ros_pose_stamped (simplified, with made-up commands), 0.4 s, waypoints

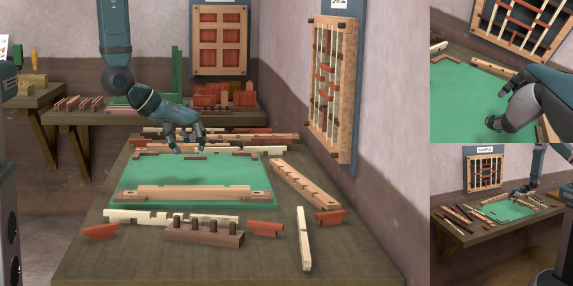R 182 -474 86, 31 -21 -93, -17 -97 17, 25, tips 15 19 124, 15 75 125, 6 43 74. Base. Camera -1195 -444 413, 97 -6 -22, -6 -100 1
pose: {position: {x: 0.1824, y: -0.4735, z: 0.0858}, orientation: {x: 0.979, y: -0.069, z: 0.166, w: 0.096}}
gripper: {position: 0.0253}
thumb: {thumb_x: 0.0149, thumb_y: 0.0188, thumb_z: 0.1240}
index: {index_x: 0.0153, index_y: 0.0747, index_z: 0.1254}
middle: {middle_x: 0.0064, middle_y: 0.0435, middle_z: 0.0738}
base: {forward: 0.0000, left: 0.0000, turn_left: 0.000}

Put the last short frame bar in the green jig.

pose: {position: {x: 0.2893, y: -0.4740, z: 0.0936}, orientation: {x: 0.962, y: 0.242, z: -0.006, w: 0.123}}
gripper: {position: 0.0255}
thumb: {thumb_x: 0.0148, thumb_y: 0.0189, thumb_z: 0.1240}
index: {index_x: 0.0153, index_y: 0.0745, index_z: 0.1254}
middle: {middle_x: 0.0063, middle_y: 0.0435, middle_z: 0.0740}
